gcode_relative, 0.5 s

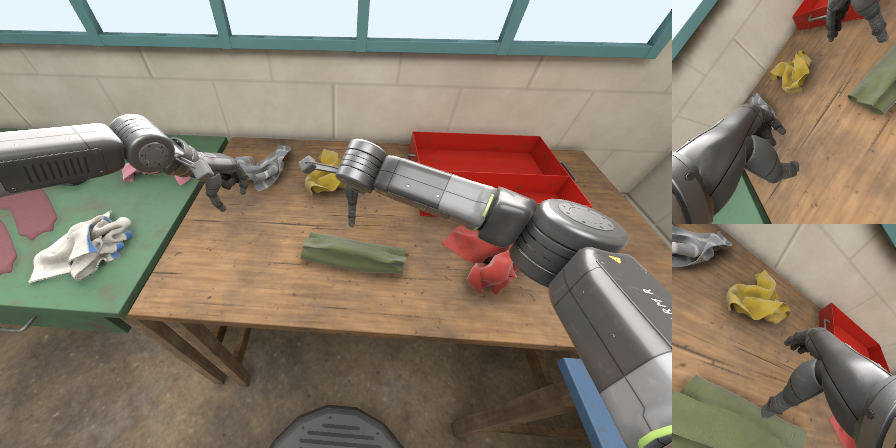R 587 -6 889, 0 0 -100, 99 -13 0, 96, tips 15 -12 123, 21 105 124, 4 106 125, -13 106 122, -28 104 103. L 544 278 934, 0 0 -100, -89 45 0, 31, tips 15 -15 124, 15 -79 125, 6 -43 75, -10 -40 66, -22 -39 60. Base. Head 4 46. Camera 96 8 1374, 66 5 -75, 7 -100 0

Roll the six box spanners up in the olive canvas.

T1 G91 G1 X0.6 Y0.5 Z-36.5
T2 G91 G1 X0.0 Y0.0 Z0.0 A0.0 B0.0 C0.0 S31.5
